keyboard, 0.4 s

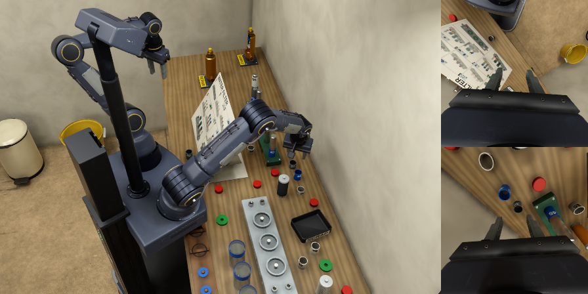R 296 1297 1168, 8 97 23, -94 -1 34, 52. L -271 1021 1372, 0 100 0, -84 0 55, 52. Base. Camera 1416, -1 73 68, 100 2 0

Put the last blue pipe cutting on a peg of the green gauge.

R> d10 f34 s27 k2 j1
